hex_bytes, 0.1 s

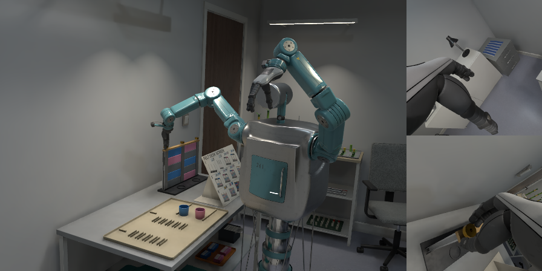R -207 466 2098, 1 100 0, -6 0 100, 36, tips 15 21 124, 21 72 126, 4 72 125. L 202 126 1237, 0 100 0, 70 0 71, 96, tips 15 12 123, 21 -106 124, 4 -106 125. Base. Camera 750, 1 18 98, 100 -4 0

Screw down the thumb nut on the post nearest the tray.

7FA7F98037F57FD5689EC800800800800800800800800800800800800800800800000800800800800800800800800800800800800
